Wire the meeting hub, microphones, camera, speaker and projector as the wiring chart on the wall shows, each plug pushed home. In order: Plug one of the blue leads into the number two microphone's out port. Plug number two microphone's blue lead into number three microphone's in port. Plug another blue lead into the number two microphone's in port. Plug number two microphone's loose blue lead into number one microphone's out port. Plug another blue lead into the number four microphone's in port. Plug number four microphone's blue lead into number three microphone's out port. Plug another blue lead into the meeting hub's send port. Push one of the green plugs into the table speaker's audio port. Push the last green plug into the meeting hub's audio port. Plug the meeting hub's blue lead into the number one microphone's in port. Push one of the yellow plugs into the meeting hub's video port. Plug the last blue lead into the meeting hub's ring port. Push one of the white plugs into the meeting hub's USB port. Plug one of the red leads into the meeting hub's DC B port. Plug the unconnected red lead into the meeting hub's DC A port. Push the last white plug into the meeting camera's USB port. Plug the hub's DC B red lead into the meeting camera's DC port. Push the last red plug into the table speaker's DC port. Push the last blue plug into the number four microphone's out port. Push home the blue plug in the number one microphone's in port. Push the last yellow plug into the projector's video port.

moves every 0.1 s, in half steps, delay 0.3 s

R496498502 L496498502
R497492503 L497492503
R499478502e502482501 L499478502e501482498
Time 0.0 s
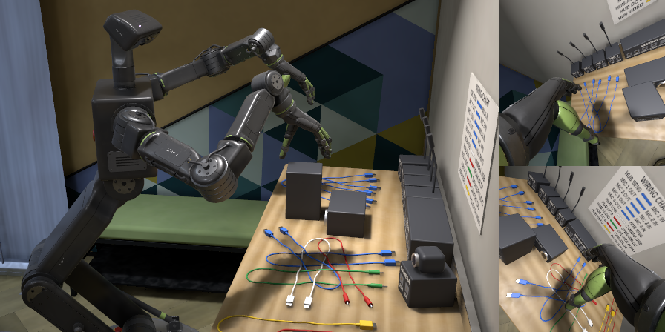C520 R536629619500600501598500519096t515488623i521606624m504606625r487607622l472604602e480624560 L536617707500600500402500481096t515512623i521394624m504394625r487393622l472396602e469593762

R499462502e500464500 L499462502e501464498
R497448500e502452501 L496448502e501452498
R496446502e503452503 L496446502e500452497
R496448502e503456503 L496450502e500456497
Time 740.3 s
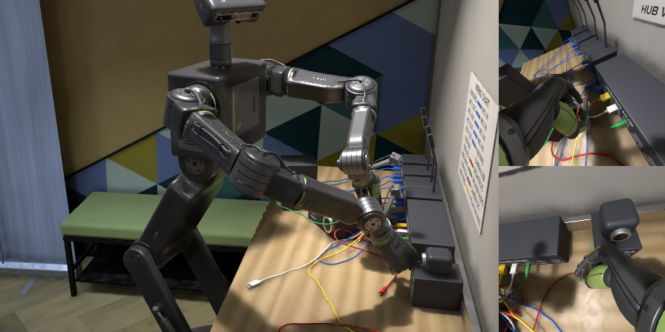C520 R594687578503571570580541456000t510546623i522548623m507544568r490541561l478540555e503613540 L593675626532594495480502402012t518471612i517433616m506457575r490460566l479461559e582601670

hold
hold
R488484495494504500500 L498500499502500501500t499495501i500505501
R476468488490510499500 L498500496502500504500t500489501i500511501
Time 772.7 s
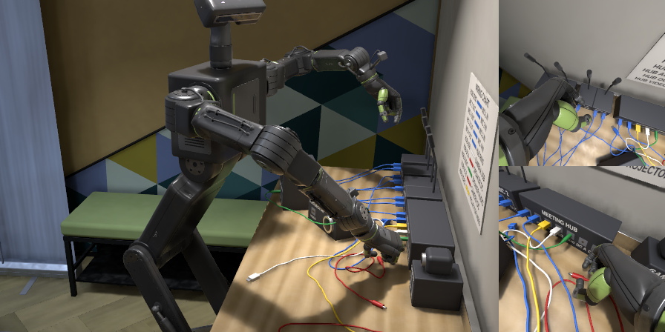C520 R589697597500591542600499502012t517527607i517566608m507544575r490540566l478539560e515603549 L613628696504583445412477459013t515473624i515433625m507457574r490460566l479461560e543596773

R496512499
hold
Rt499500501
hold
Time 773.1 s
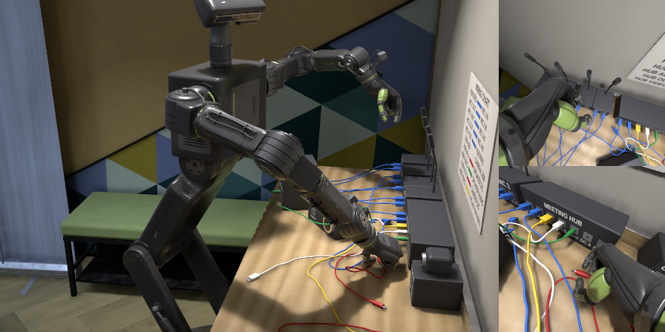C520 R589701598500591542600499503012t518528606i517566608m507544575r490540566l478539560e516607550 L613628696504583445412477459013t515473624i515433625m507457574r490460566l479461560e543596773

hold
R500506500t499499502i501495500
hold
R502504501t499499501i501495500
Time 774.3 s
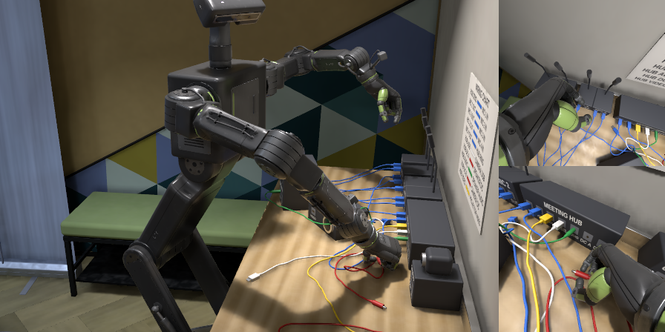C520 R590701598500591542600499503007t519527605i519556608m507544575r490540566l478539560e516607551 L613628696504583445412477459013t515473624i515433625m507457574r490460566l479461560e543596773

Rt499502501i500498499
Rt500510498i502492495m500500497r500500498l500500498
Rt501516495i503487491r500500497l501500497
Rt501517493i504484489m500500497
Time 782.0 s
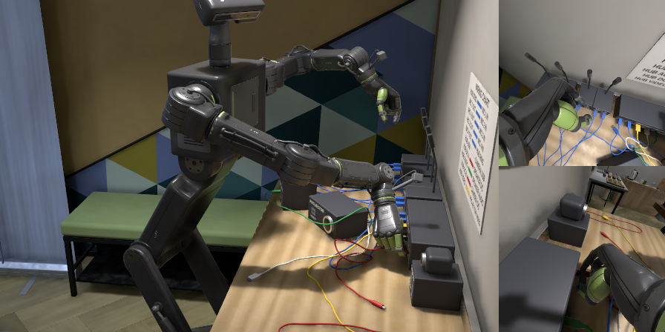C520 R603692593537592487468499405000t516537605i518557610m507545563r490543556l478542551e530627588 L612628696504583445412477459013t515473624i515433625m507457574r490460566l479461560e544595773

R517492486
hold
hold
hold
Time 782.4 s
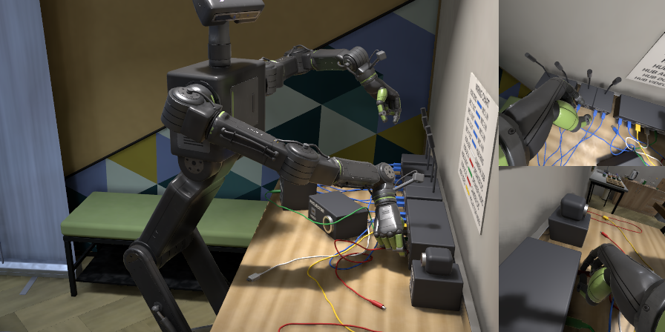C520 R604691593537592487468499405000t515538604i518558610m507545563r490543556l478542551e531626589 L612628696504583445412477459013t515473624i515433625m507457574r490460566l479461560e543595773

hold
R513494488
R513494491
R513494491t507527478
R515496492
hold
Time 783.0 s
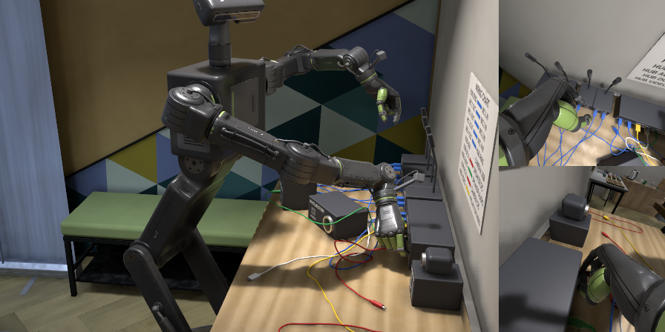C520 R604692593537592486468499405000t515538604i518559610m507545563r490543556l478542551e531626590 L612628696504583445412477459013t515473624i515433625m507457574r490460566l479461560e543595773

hold
hold
hold
R512494492
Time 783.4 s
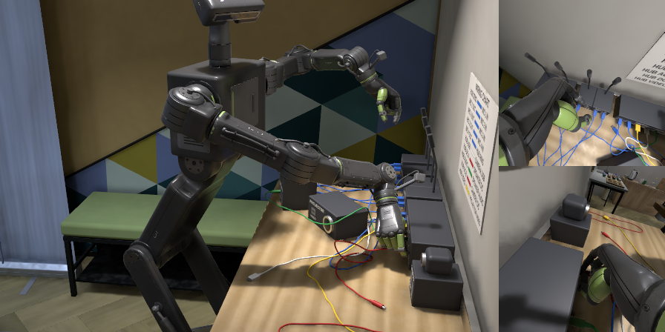C520 R605692593537592486468499405000t513539603i518560610m507545563r490543556l478542551e531626591 L613628696504583445412477459013t515473624i515433625m507457574r490460566l479461560e543595773

R514494493
hold
hold
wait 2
R508496494500490500500t508523483i509465469r500500501l500500501
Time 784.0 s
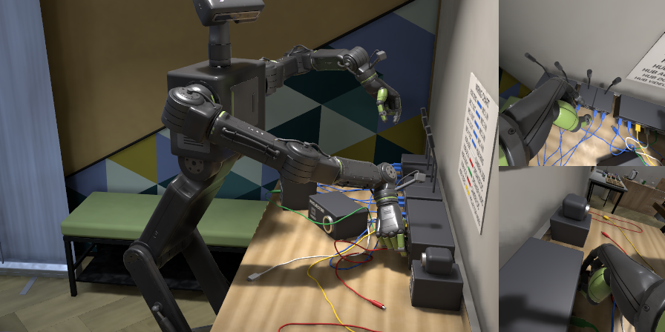C520 R605692593537592486468499405000t513540603i518560610m507545563r490543556l478542551e531626591 L612628696504583445412477459013t515473624i515433625m507457574r490460566l479461560e543595773

R504496495500482500500t506512493i505476483m499499504r500498503
R501498496500478500500t504497501i501495495m499500506r500499505l501498504
R498498499500480500500t504491503i500504498m500498508r500499505l501498507
R499496502501488498500t504492502i500506498m500499507r500499504l501498506
R495496503t502493502i499506499m500500505r500500502
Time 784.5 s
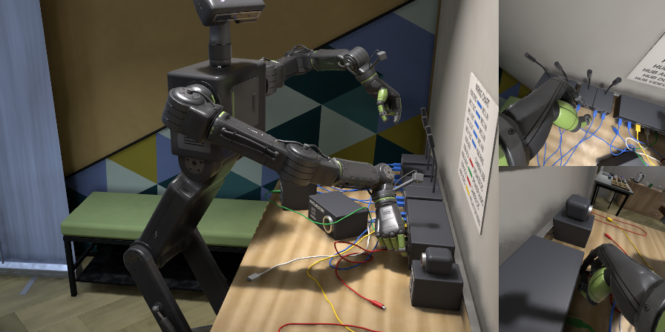C520 R605692593538592489475498403000t514539604i518559610m506544565r490542558l478542552e530626588 L613628696504583445412477459013t515473624i515433625m507457574r490460566l479461560e543595773

R486498501498500499500t500498501i499502500r500500502l500500502
R476500500500502497500r500500502
R472504499500502497500t499501500i500499501m500500501r500500502
R470504501500504497500i500499500r500500502
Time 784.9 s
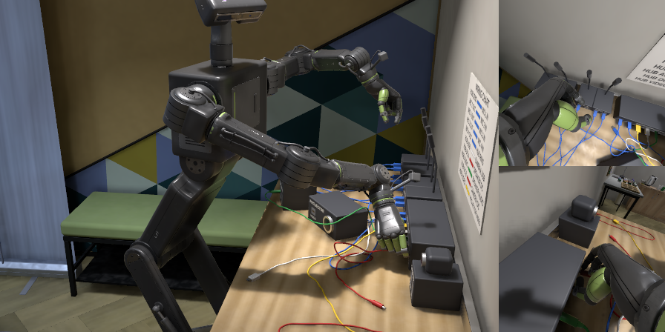C520 R605692594539592492482499402009t518530607i518564607m506543573r490541563l479539558e529626583 L613629696504583445412477459013t515473624i515433625m507457574r490460566l479461560e543595773

R473504501500504497500
R477502502500502497500r500499501
R486500501
hold
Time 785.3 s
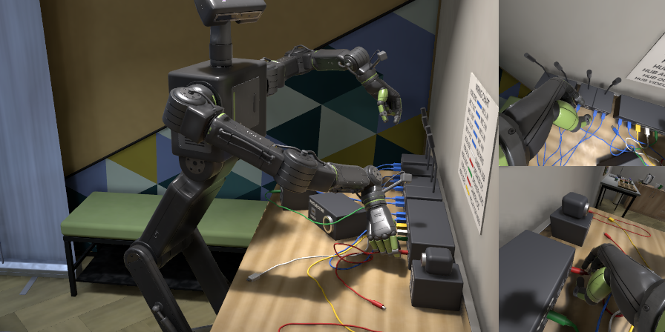C520 R599693594541591490480499402008t517530607i518564608m506543574r490541565l478539559e527627580 L613628696504583445412477459013t515473624i515433625m507457574r490460566l479461560e543595773

R497498500
hold
hold
hold
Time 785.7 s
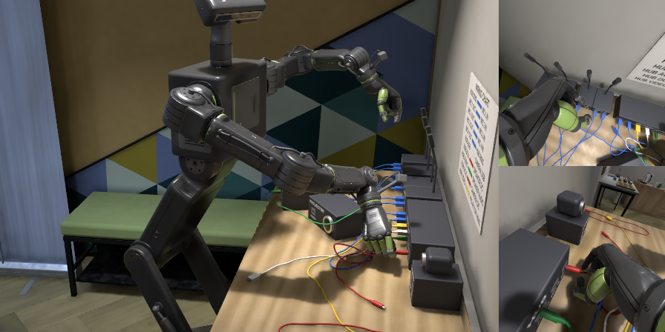C520 R597693594541590490479499402008t517531607i518564608m506543574r490540566l478539559e526628578 L613628696504583445412477459013t515473624i515433625m507457574r490460566l479461560e543595773

Rt500505500i500495500
R499498502
R500496503i501495500
Ri501495500
Ri501495500
Rt500496500i500495500
Rt501499499i500498499
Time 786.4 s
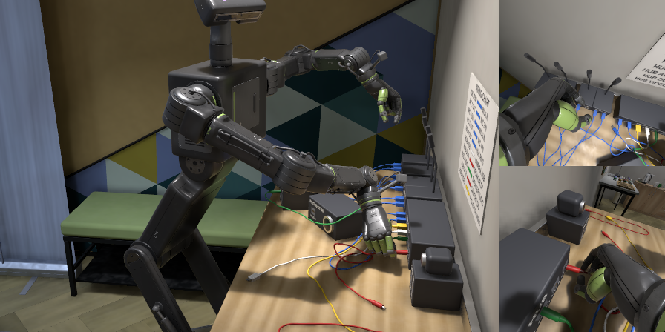C520 R597693594541591490479499402001t517535607i518559608m506543574r490540566l478539559e527628578 L613628696504583445412477459013t515473624i515433625m507457574r490460566l479461560e543595773

Rt501503498i501496498m500500498r500500499l501500499
Rt501507497i501494496m500500497r500500497l501500497
Ri501495497m500500497
Ri501494497m500500497r500500497
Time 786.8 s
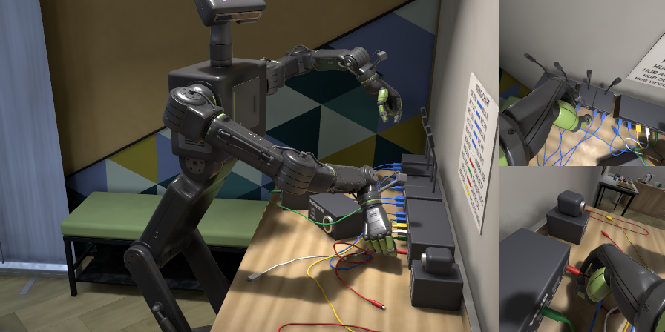C520 R598693594541590490479499402001t517533607i519555608m506543574r490540566l478539559e527628578 L613628696504583445412477459013t515473624i515433625m507457574r490460566l479461560e543595773

Rm500500497r500500497l501500498
Rm500500497l501500498
Rt500506498m500500497r500500497l500500498
R498498499500502500500t500507497i501493496m500500497r500501497l500500498
R503496500500504500500t501508496i502492495m500500497l500500498
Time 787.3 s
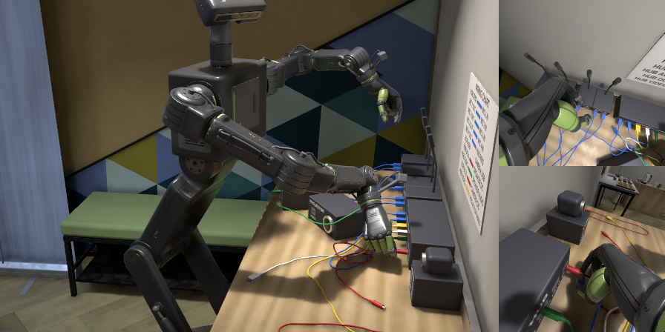C520 R597693594541590490479499402000t518536606i519554608m506544569r490540562l479540556e527628578 L613628696504583445412477459013t515473624i515433625m507457574r490460566l479461560e543595773

R506496500500506500500t501508496i502491495m500500497r500501498l500501498
R510494498500506500500t502509496i502490494m500500497r500501498l500501498
R513492498500506497500t502510496i501489493m500501498
Rt502510496i501487492r500501499l500501499
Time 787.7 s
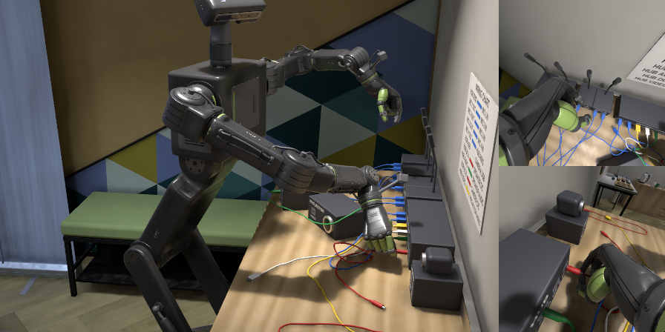C520 R598693594541591489477498403000t517537605i519555609m506544566r490541559l479540553e527628579 L613628696504583445412477459013t515473624i515433625m507457574r490460566l479461560e543595773

Rt503510495m500501499r500501499
R510496498500500500500l500501499
Rt503510495r499501499
hold
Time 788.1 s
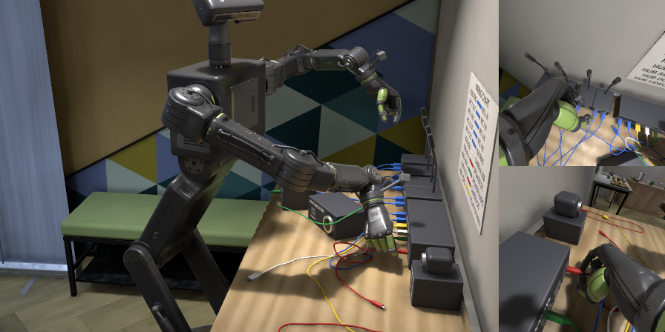C520 R598693594541590487473499404000t516539604i520555609m506545563r490542557l478541551e528628581 L613628696504583445412477459013t515473624i515433625m507457574r490460566l479461560e543595773

hold
R511496499501502498500t504515492i503482487
R514494499501504498500t504516491i503481486
R516494500498506499500
R515494497498506499500r500501500
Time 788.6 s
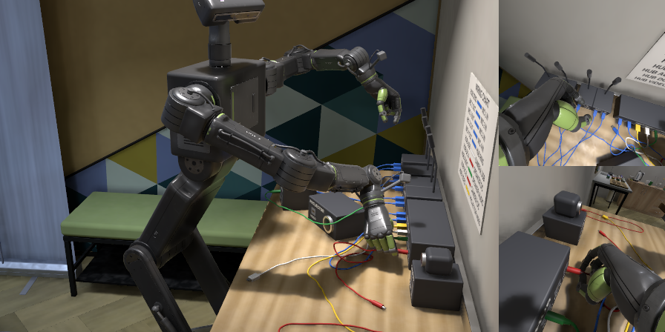C520 R598693594540591487473498404000t516539604i520555609m506545563r489543556l478542551e528628582 L613628696504583445412477459013t515473624i515433625m507457574r490460566l479461560e543595773

R513496498500504500500
hold
R510494498
hold
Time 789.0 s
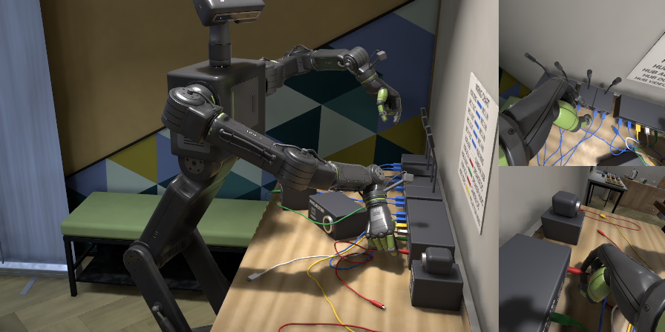C520 R599693594540591485468499405000t514539604i519555609m507545563r490543556l478542551e529628584 L613628696504583445412477459013t515473624i515433625m507457574r490460566l479461560e543595773

hold
R511494499500502497500t506519488i505478483
R514492499500504497500t507520487i506477482
R515492497500506500500
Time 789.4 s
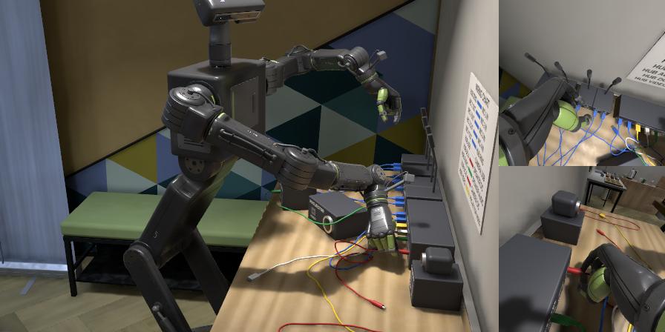C520 R599693594539591485467499405000t514539604i519555609m507545563r490543556l478542551e529628585 L613628696504583445412477459013t515473624i515433625m507457574r490460566l479461560e543595773

R515492497500506500500
Rt507520487
hold
hold
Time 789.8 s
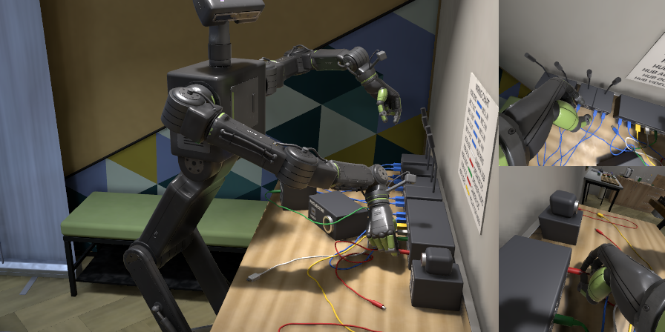C520 R599693594538591484463499407000t514540604i519555609m507545563r490543556l478542551e529628587 L613628696504583445412477459013t515473624i515433625m507457574r490460566l479461560e543595773

R508494497500490497500t507518488i505478483m500500501l500500501
R504496498500482497500t506509495i503488491m500499505r500500503l500500503e493504475
R501496498498480499500t504498500i500501497m500499509r501496506l501498506
R497498500500482500500t503493502i499506499m500499506r500497509l501498507
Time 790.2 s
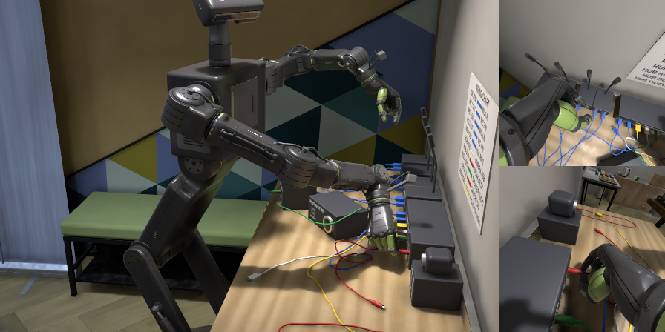C520 R599693594538591483463499407000t514540604i519555609m507545563r490543556l478542551e530628588 L613628696504583445412477459013t515473624i515433625m507457574r490460566l479461560e543595773

R491498498500486500500t503492503i499506500r500498506l501499503
R487498497500490500500t503493503m500500502r500500504l500500502
R487500497t501498500l500500501
R493498499500498500500i500499500m500500502
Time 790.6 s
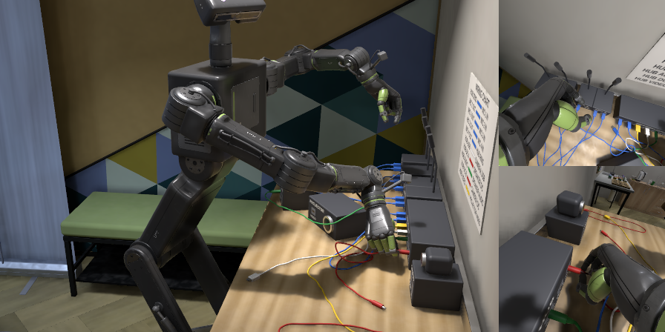C520 R599693594541590488475499403000t517536605i518559607m507544570r490540563l478540557e528629582 L613628696504583445412477459013t515473624i515433625m507457574r490460566l479461560e543595773

R496498499t499501500i500499500m500500502
Rm500500502l501499501
hold
hold
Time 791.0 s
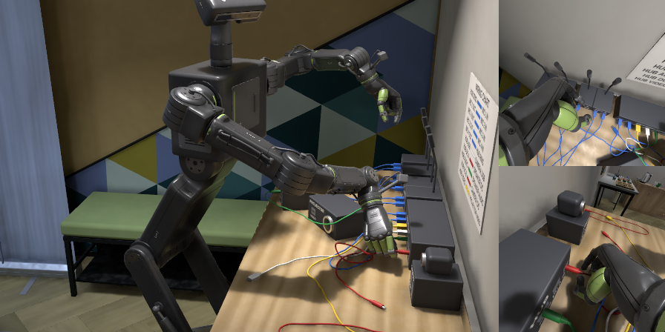C520 R598693594541590490479499402005t518532606i518561608m507543572r490540566l478540558e527629579 L613628696504583445412477459013t515473624i515433625m507457574r490460566l479461560e543595773

R496488499
R493476499
R489466501
R487462502e509468487
R489466501e512464489
R493476499e508474494
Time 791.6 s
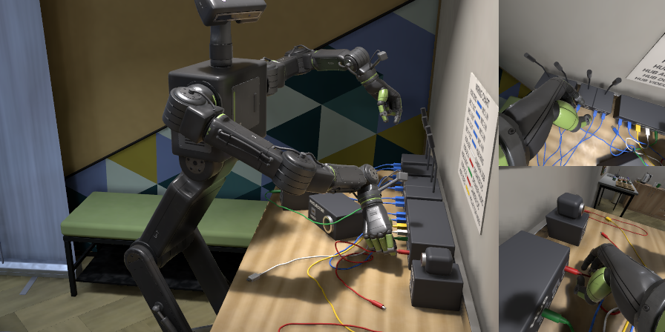C520 R597691594541590490479498402004t517533607i518561608m507543574r490540566l479539559e526627577 L613628696504583445412477459013t515473624i515433625m507457574r490460566l479461560e543595773

R494488500e503486497
hold
hold
R498498499
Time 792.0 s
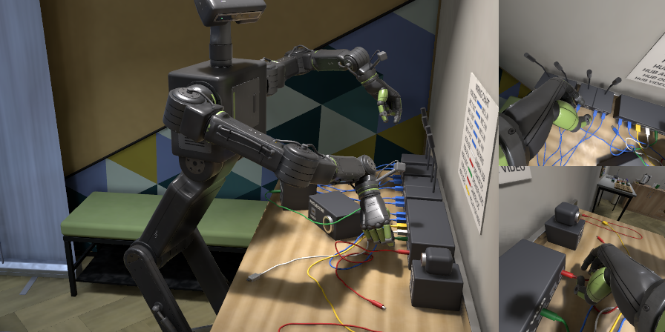C520 R595685594541590490479498402004t517533607i518561608m507543574r490540566l479539559e528622575 L613628696504583445412477459013t515473624i515433625m507457574r490460566l479461560e543595773

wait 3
Rt501497504i499504506m499500505
Rt500485514i498518515m499501521
Rt501468517i502533516m497529544
Rt498463512i503537509m498553545
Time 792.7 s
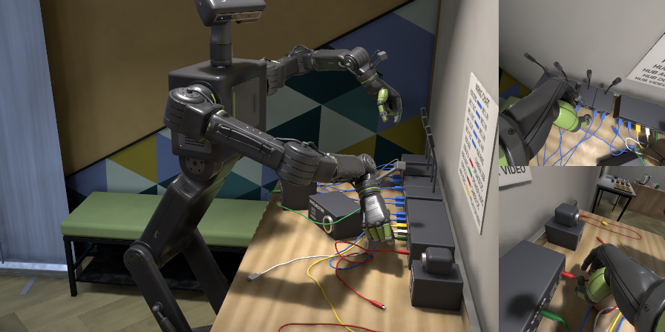C520 R595684594541590490479498402004t517533607i518561608m507543574r490540566l479539559e528621574 L613628696504583445412477459013t515473624i515433625m507457574r490460566l479461560e543595773

Rt498470503i505523502m501554528
Rt497484498i505512498m503539507
Rt499494498i504503499
hold
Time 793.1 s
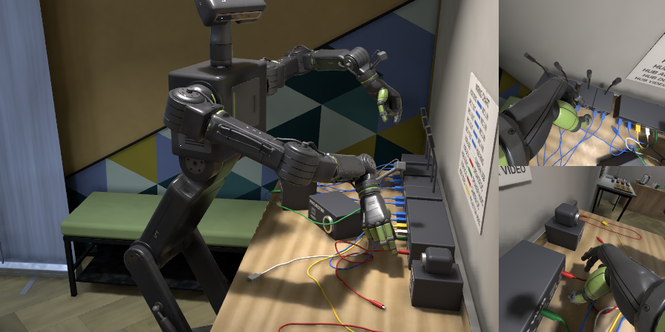C520 R595684594541590490479498402077t517498625i519600626m504579623r490540566l479539559e528621574 L613628696504583445412477459013t515473624i515433625m507457574r490460566l479461560e543595773

hold
hold
hold
hold
hold
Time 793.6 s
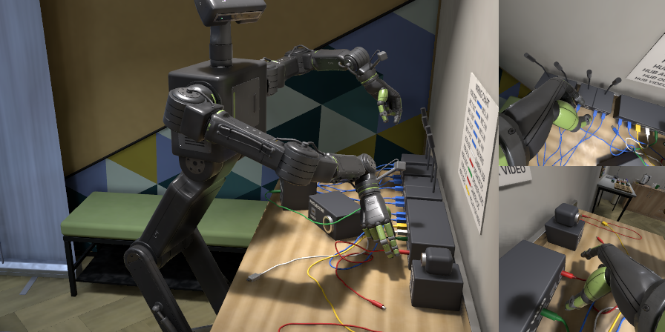C520 R595684594541590490479498402096t515488623i523602625m507606625r490540566l479539559e528621574 L613628696504583445412477459013t515473624i515433625m507457574r490460566l479461560e543595773

R486494485t500518502i500490500m500487500e497488485
R475488471e492476467
R459482449501498498500t500515501i500490499m500488500e480470440
R446478434t500511499i500491499m500488500e466476426
R438474425502498501500t500512500i500488500m500488500e457464418
R435472422502498501500t500515500i500487500m500488500e453450420
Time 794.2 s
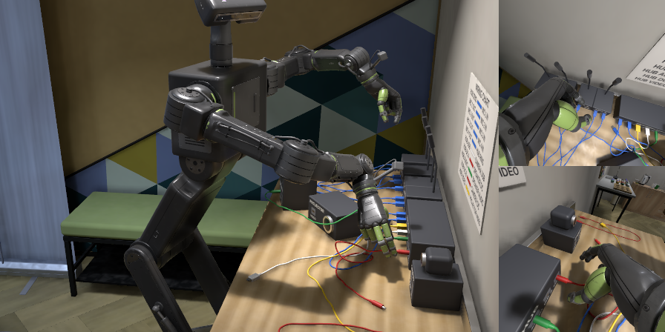C520 R592683591542590490479499402075t515503625i523593626m507594625r490540566l479539559e527618571 L613628696504583445412477459013t515473624i515433625m507457574r490460566l479461560e543595773

R431478421503500503500t500512500i500488500m500488500e445458423
R426482423t500509500i500488500m500488500
R427486426503502505500t500508500i500489500m500488500
R425490425503504508500t500503500i500498500m500498500
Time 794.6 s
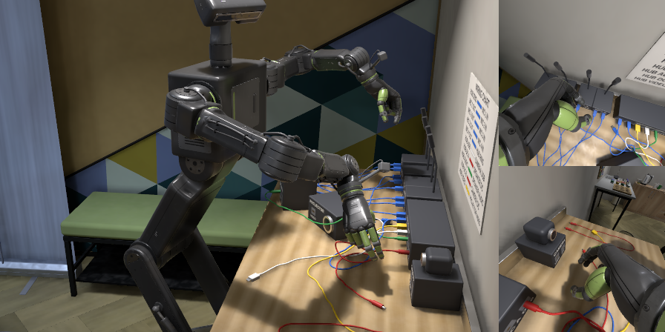C520 R579678574542591491481500402047t515518625i523579625m507580625r490540566l479539559e518610554 L613628696504583445412477459013t515473624i515433625m507457574r490460566l479461560e543595773

R425494427503506508500t501518495i499492498m499492497r500501498l500501498
R424494429503506508500t500505498i500497499m500497499r500501500l500501500
R426498436505506510500t502519494i499489498m500489497r500500498l500500499
R432498441505506510500t500498501i501501501m500501501r500500501l500499501
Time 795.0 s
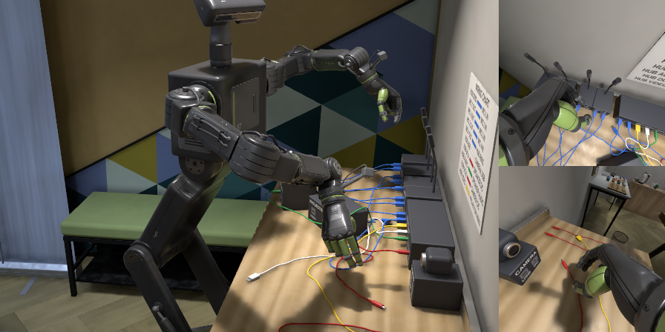C520 R563676558538592493478501402028t515526624i523569625m507570625r490540566l479539559e503605539 L613628696504583445412477459013t515473624i515433625m507457574r490460566l479461560e543595773

R449498455503506505500t501513496i500494498m500494498r500500498l500500499
R467500471502504504500t498487504i501505501m500505502r500500501l500500501
R485500487
Rt499486504
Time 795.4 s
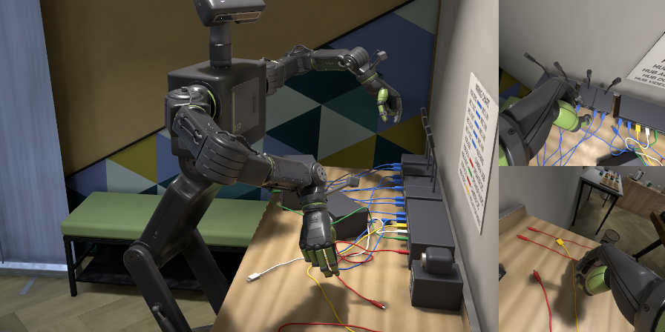C520 R548675545532595495474503403009t516539621i523563624m506563623r490540565l479539559e486602530 L613628696504583445412477459013t515473624i515433625m507457574r490460566l479461560e543595773

R497498500i500502501
hold
hold
hold
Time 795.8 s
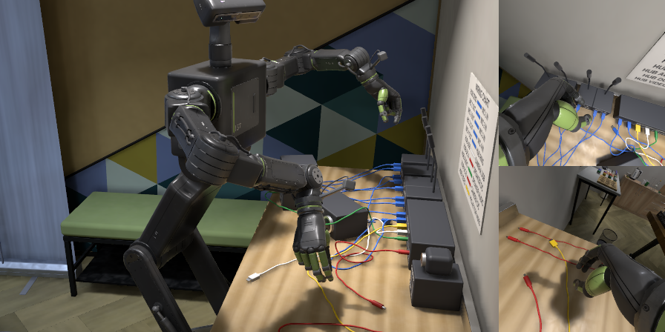C520 R546675543530595495473503404023t515528624i524566625m506566625r490540566l479539559e481601528 L613628696504583445412477459013t515473624i515433625m507457574r490460566l479461560e543595773

B500500505
B500499518
B501498536
B501497551
B501497560
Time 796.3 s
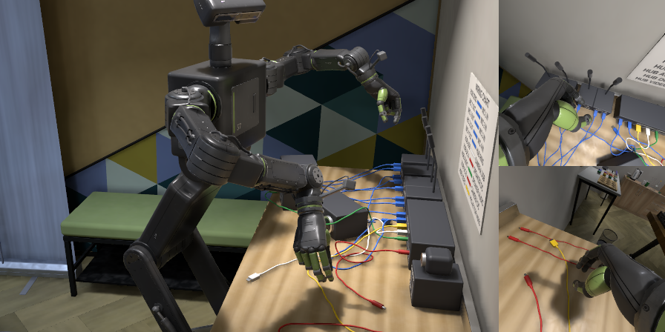C520 R546675544530595495474503404024t515527625i524567625m506567625r490540566l479539559e482601528 L613628697505583445412477458013t515473624i515433625m507457574r490460566l479461560e543595774

B500497560
B501498553
B501498540
B500499522
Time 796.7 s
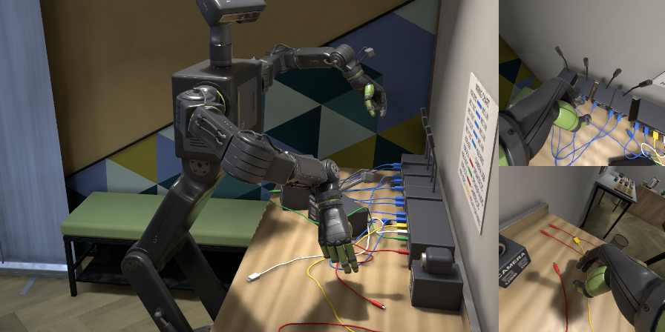C520 R563675555531595500489503401024t515527625i524567625m506567625r490540566l479539559e499601529 L605628717513583446420477445013t515473624i515433625m507457574r490460566l479461560e526595781

hold
hold
hold
hold
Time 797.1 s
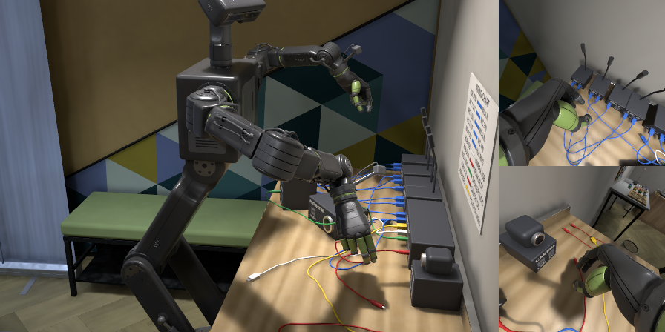C520 R573675564531595503499503400024t515527625i524566625m506567625r490540566l479539559e515601533 L598628729519583448425477437013t515473624i515433625m507457574r490460566l479461560e510595785

R498498496
R503502481500500503500
R510506461499502504500
R521508433499504507500
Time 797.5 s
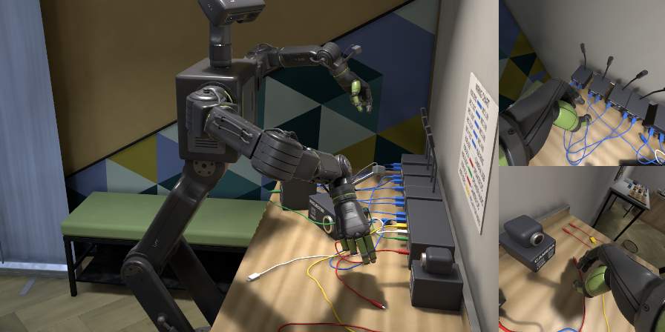C520 R572675563531595503499503400024t515527625i524566625m506567625r490540566l479539559e514601533 L598628729518583448425477438013t515473624i515433625m507457574r490460566l479461560e510595785

R528510410498504509500
R531508397498504509500
R532506393496506510500
R535502393496508510500
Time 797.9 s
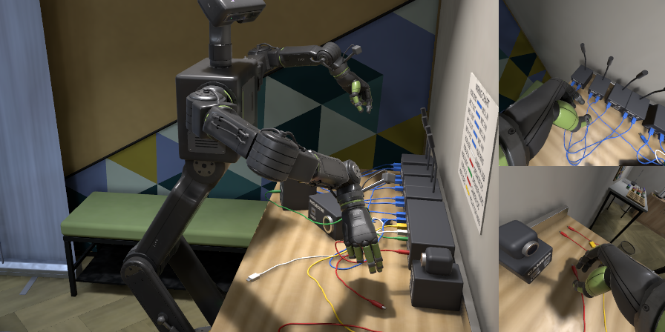C520 R576677553526596502497503400024t515527625i524566625m506567625r490540566l479539559e512601531 L598628729518583448425477438013t515473624i515433625m507457574r490460566l479461560e510595785

R535500393496508510500
R533500391496506510500
R532502396495502509500
R528510400495500509500
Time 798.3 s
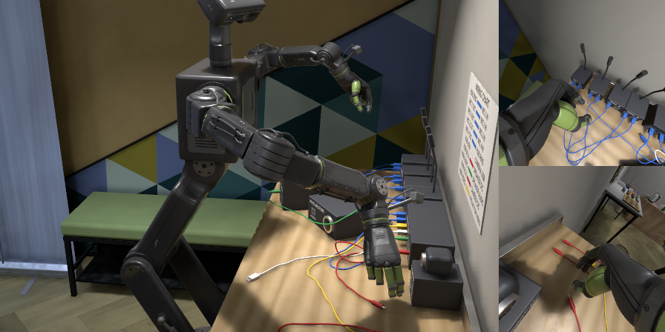C520 R583679530519598499492500400024t515527625i524566625m506567625r490540566l479539559e510600530 L598628729518583448425477437013t515473624i515433625m507457574r490460566l479461560e510595785

R523518412496500507500
R516524442
R508528472
R502518491
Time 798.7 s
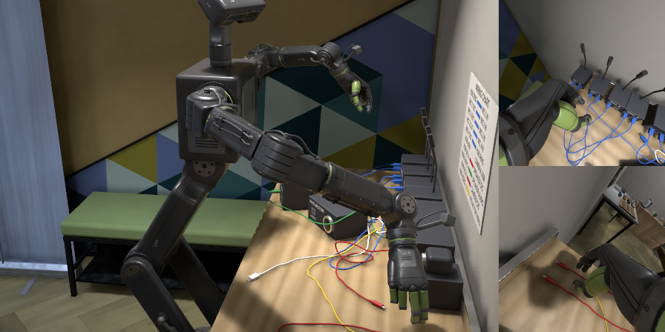C520 R589681508511599496490498400024t515527625i524566625m506567625r490540566l479539559e514602533 L598628729518583448425477437013t515473624i515433625m507457574r490460566l479461560e510595785

hold
hold
hold
hold
